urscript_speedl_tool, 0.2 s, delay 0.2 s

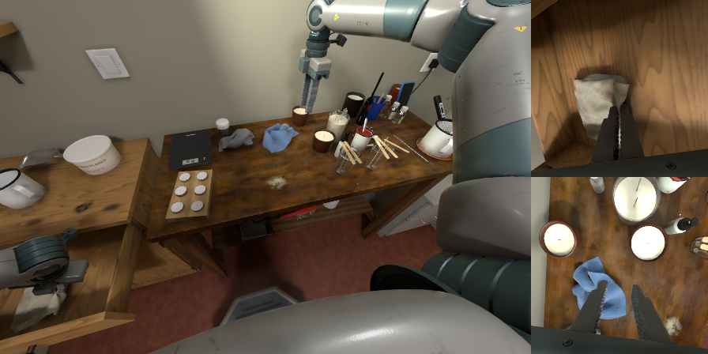R 155 346 635, 0 100 0, 25 0 -97, 40. L -628 635 82, -51 85 -13, 82 53 21, 4. Base. Head -14 50. Camera 671, 0 77 64, 100 0 0

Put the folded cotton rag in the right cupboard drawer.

speedl(in_tool([0.000, 0.000, 0.000, 0.00, 0.00, 0.00]), a=5) # right
rq_move(176) # right
speedl(in_tool([0.000, 0.001, 0.000, 0.00, 0.00, 0.00]), a=5) # left
rq_move(242) # left
set_base([0.000, 0.000, 0.00])
set_head([0.00, 0.00])
